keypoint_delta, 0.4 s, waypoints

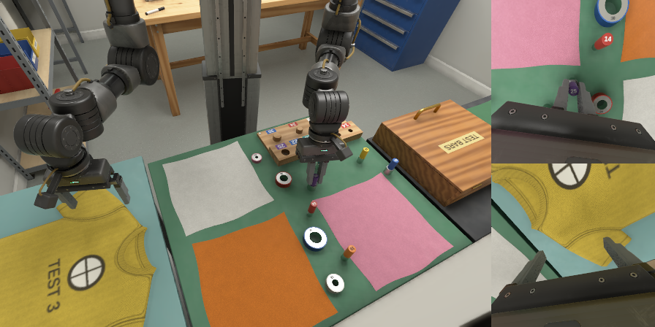R -330 528 325, 0 100 0, -99 0 -12, 110. L 203 562 424, 3 97 -26, -99 0 -12, 17. Base. Camera 1406, 2 76 65, 100 -2 0

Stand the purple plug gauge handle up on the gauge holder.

R500500500 L500493501506500501494500500 B500500500
